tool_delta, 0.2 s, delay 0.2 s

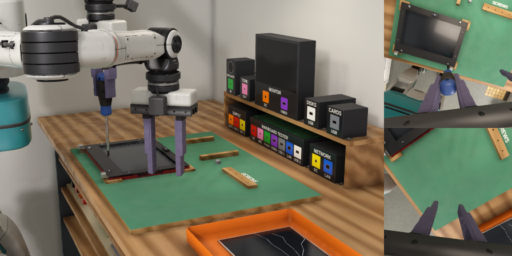R -60 391 1165, 0 100 0, 95 0 -30, 50. L -209 264 1356, 0 100 0, 73 0 -68, 31. Base. Camera 489, 0 25 97, 100 2 0

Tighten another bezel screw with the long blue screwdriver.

R500500500 L500500508500500487469 B500500500
